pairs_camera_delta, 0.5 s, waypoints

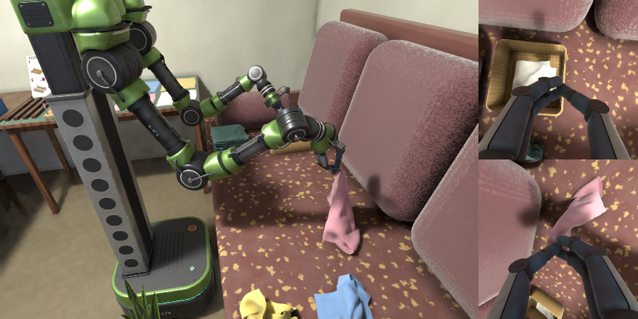R 303 22 900, 47 72 52, -76 63 -18, 0, tips 0 -5 145, 12 7 147, -12 3 147. L 215 -187 1314, 56 65 52, 14 54 -83, 0, tips 0 6 144, 12 -3 146, -12 -2 146. Base. Camera 1454, -5 -84 -55

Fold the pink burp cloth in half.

R: position x=-13 y=-68 z=-16 rotation rx=-8.2 ry=-5.4 rz=-20.7 thumb thumb_x=+0 thumb_y=+25 thumb_z=-15 index index_x=+0 index_y=-22 index_z=-11 middle middle_x=+0 middle_y=-21 middle_z=-12 | L: position x=+0 y=+0 z=+0 rotation rx=-0.4 ry=-0.6 rz=-0.3 thumb thumb_x=+0 thumb_y=+1 thumb_z=-1 index index_x=+0 index_y=+1 index_z=+0 middle middle_x=+0 middle_y=+1 middle_z=+0 | base forward=+0 left=+0 turn_left=+0.0
